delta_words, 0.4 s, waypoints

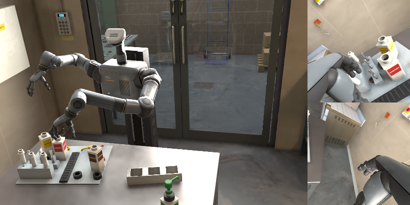R -786 763 1862, 1 100 0, -78 0 -62, 96, tips 17 -13 122, 29 106 123, 6 107 125, -18 107 121. L -517 823 1392, -2 100 -2, 100 2 2, 70, tips 17 -3 125, 27 -89 125, 6 -90 125, -13 -40 67. Base. Camera 1906, -3 43 90, 100 7 0

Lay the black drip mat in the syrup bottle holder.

R right 0t500500500 L left 10 down 99 near 21 tipnear 1 cw 2 tipleft 1 close 19t500489498i500511499m500512499r500500500 B500500500
